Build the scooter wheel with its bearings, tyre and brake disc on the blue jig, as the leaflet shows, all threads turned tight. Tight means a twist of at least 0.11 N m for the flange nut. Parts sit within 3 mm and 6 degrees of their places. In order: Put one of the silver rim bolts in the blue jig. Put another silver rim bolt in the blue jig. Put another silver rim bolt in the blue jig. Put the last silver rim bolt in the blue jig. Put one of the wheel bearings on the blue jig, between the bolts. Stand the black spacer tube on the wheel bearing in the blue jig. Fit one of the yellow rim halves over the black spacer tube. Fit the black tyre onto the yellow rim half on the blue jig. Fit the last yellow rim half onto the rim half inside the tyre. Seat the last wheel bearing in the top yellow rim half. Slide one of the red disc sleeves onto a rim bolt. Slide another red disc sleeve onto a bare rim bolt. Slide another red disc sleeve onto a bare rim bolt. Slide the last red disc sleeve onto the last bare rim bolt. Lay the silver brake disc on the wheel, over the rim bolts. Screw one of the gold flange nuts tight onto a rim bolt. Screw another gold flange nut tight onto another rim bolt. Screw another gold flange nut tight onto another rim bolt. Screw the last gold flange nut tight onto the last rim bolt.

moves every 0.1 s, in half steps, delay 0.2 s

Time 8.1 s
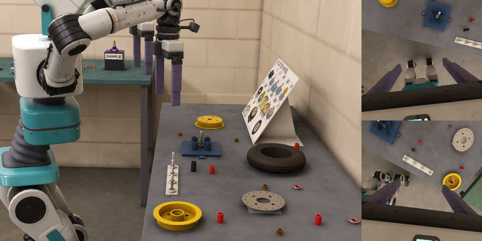C518 R489596591500600500535500406128e430545547 L464593679500600500536500407128e420538739

hold
R500494500 L500494500
R500480500e500482500 L500480500e500482500
R500464500e500464500 L500464500e500464500
R500456500e500456500 L500454500e500456500
R500454500e499456502 L500454500e498456499
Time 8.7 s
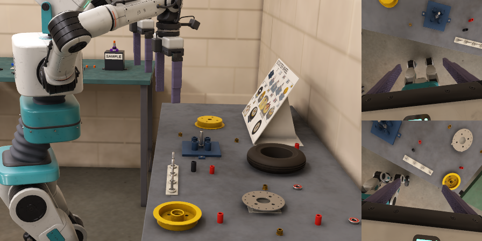C518 R489591591500600500535500406128e430541547 L464589679500600500536500407128e420534739

R500458500e500458500 L500460500e500460500
R500470500e500466496 L500472500e502464504
R500488500e500482496 L500488500
hold
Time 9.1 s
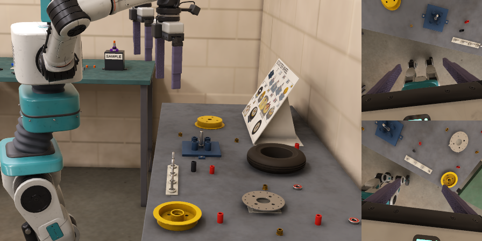C518 R489582591500600500535500406128e430532547 L464580679500600500536500407128e420524739

hold
hold
hold
L500498500
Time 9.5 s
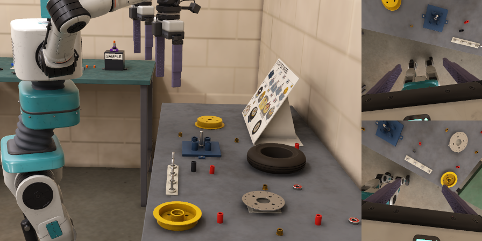C518 R489582591500600500535500406128e430531547 L464580679500600500536500407128e420524739

hold
R497500498502502501500
R494502494
R494504491504504500500
R492506490506506502500e488512490
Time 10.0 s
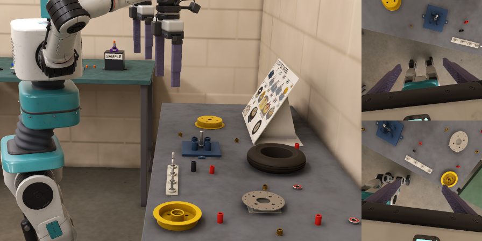C518 R488582590500600501534501406128e429532546 L464580679500600500536500407128e420524739

R489506491507506504500e485510490
R485508490507506504500e487516487
R483510489510506504500e486522482
R483512489511506505500e484526480
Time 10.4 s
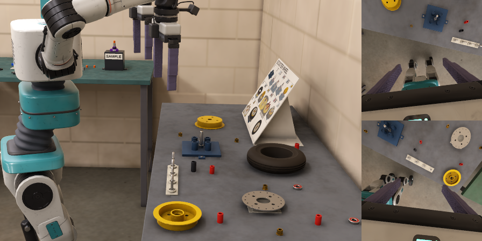C518 R485584588498600506530507405128e426535544 L464580679500600500536500407128e420524739

R481516493513506506500e488532481
R481518497512506507500e488534481
R479518499514506509500
R478520505516504508500
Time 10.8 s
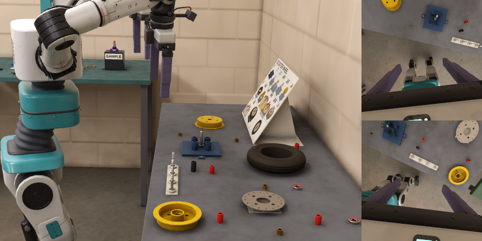C518 R481587587494599516525517405128e423542539 L464580679500600500536500407128e420524739

R479520511516502508500e496544483
R479520515515500510500e502548485
R481522519515498510500e509548489
R485522524515496510500e514546492
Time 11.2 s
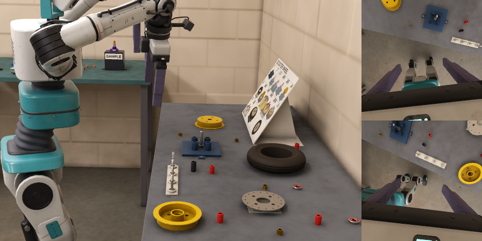C518 R477592589489595529521531407128e422552535 L464579679500600500536500407128e420524739

R489520529514496509500e524550496
R494520532512496507500e527550498
R502518534510494506500e531540503
R507516538507492504500e539536506
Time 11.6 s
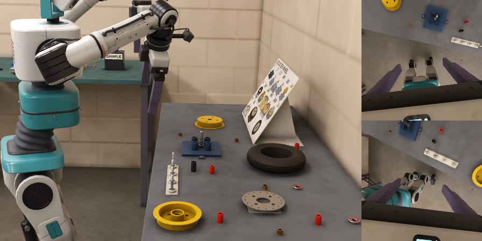C518 R474596595482590539522542412128e426563534 L464579679500600500536500407128e420524739

R510516540505494503500e542534508
R515512540502494501500
R518510539500492500500
R518508539498492499500e548512521
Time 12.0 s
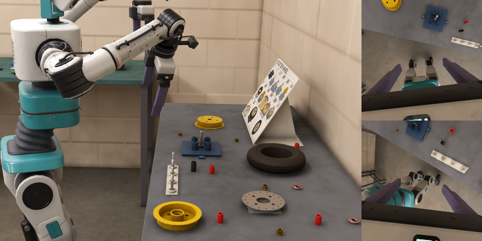C518 R477600604477588541525546415128e435570536 L464580679500600500536500407128e420524739

R519504538495494497500e544498523 Le500498500
R517500537492494495500e542490527
R520494536488492493500e546480529 Le498500499
R519494531485494493500e540476527
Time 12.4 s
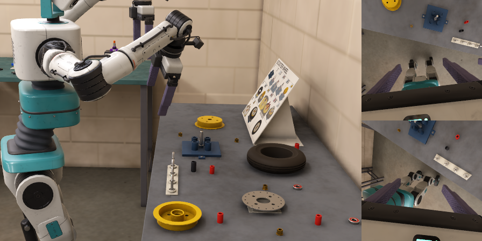C518 R480601612477590536531542415128e445571541 L464580679500600500536500407128e420524739

R517492525486496491500e532472525
R518490521486498491500e527466524
R518490516485498490500e521466520
R517488511486500489500e518468521
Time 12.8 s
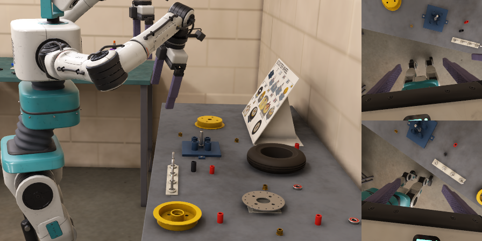C518 R485599618481595525536530412128e453564548 L464579679500600500536500407128e420524739

R516486508486500489500e511466516
R515486502486500489500e508462517
R514484500486502489500e507466516
R514486500488504490500e503466514
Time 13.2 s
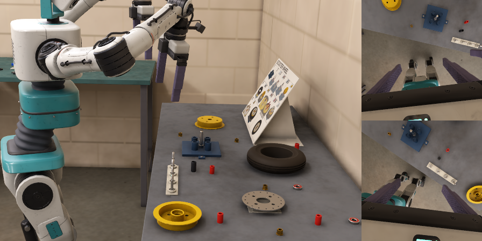C518 R488596620489598514538517409128e456556552 L464580679500600500536500407128e420524739

R514486497488504493500e501468513
R510486495490502494500e500472512
R509488496491502492500e497478508
R508490495493502493500e497482505
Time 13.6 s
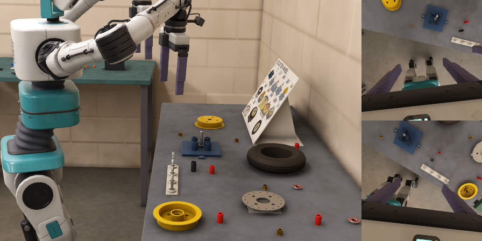C518 R491593619496600504537506407128e457549555 L464580679500600500536500407128e420524739

R505494496496502495500e497484505
R504496498497502498500e497492501
R503498499
hold
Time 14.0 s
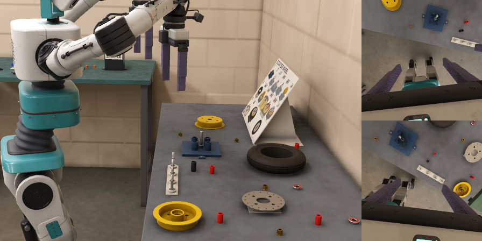C518 R492591618500600500535500406128e456546556 L464580679500600500536500407128e420524739

hold
hold
B498500500
B491500500
R498498499 B485500500
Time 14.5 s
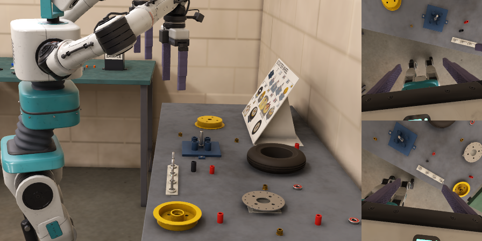C518 R492591618499600500535500406128e456546556 L464580679500600500536500407128e420524739

B486500500
R498498499
hold
R506504502500500500500
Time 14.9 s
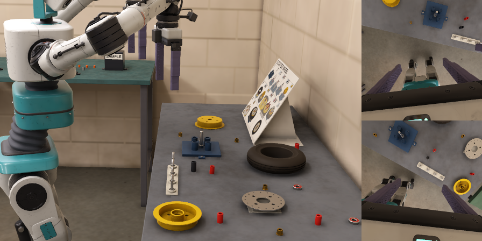C518 R487591616500600500535500406128e451546554 L458579677500600500536500407128e415524737

hold
hold
hold
hold
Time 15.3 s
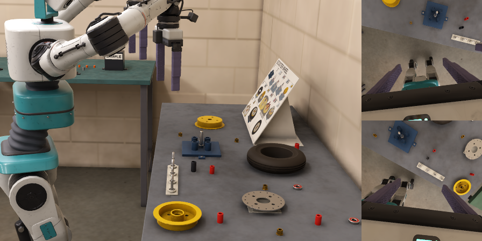C518 R488591616500600500535500406128e452546554 L459579677500600500536500407128e415524737

hold
hold
R504534505500508500460 L488504535500496500500
R510574511500518500460 L478510573500492500500
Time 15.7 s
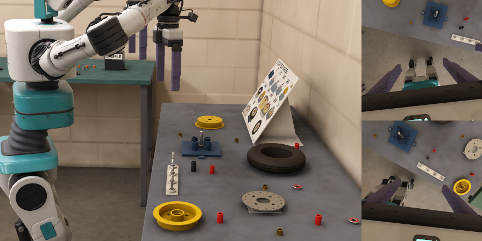C518 R488591616500600500535500406128e452546554 L459580677500600500536500407128e415524737

R513600517500524500460 L470512600500490500500
R514612518500528500460e512524503 L463512611500490500500e448508595
R514616518500528500460e516522508 L461514615501488503500e439512594
R514616518501528498460e520524510 L461514618501488503500e437520588
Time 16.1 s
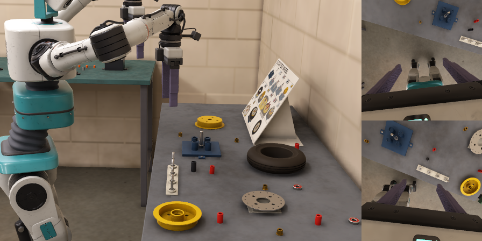C518 R490612619499600500518500402088e454551554 L453582697501600500542499409128e406525756

R512612515501524498460 L463514619502488501500e433526583
R509604513501516498472 L461514618502488501500e429530576
R505588508501508498500 L461514615502488501500e427534567
R502566501501504498500 L461514618502488501500e427538560
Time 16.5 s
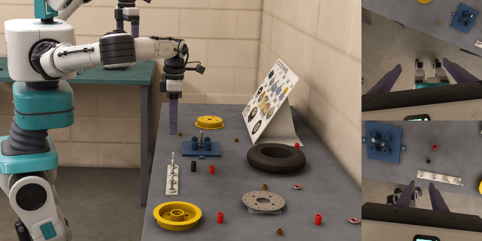C518 R493637623499600500501500400034e459557557 L444585723501600499551499414128e391531776

R502536501 L461514618501490503500e424542554
L461514618502490501500e428542542
L463512616502488501500e430544536
L465512612502488501500e435542528
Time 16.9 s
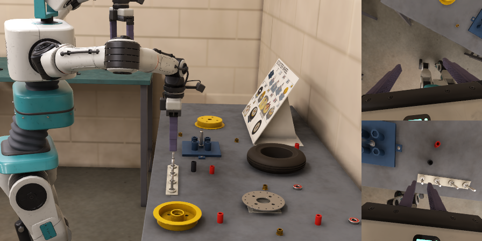C518 R493646623500600500499500400034e460559558 L435589749501600499558499418128e373541788

L471512595502490501500e451534519
L478508569502492501500e468522510
L489504536
L497500512
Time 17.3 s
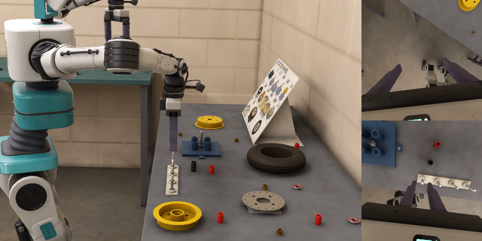C518 R493646623500600500499500400034e460559558 L429591770500600499564499423128e361549793

hold
hold
hold
hold
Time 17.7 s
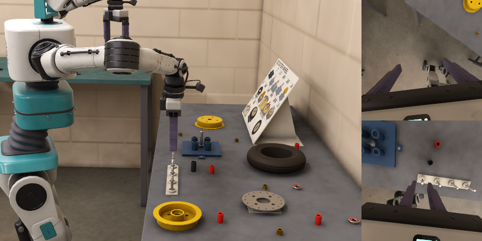C518 R493646623500600500499500400034e460559558 L428591771500600500564500423128e361549793

R501518498
R499534497
R499538497
R501534498
R500520500
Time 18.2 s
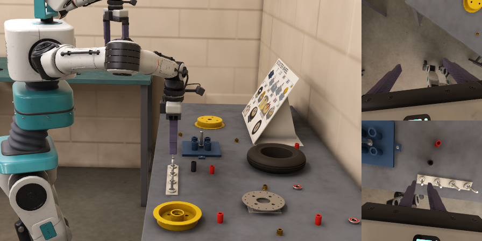C518 R493651623500600500499500400034e461561559 L428591771500600500564500423128e361549793

hold
R500500500
R500500500500500500466
hold
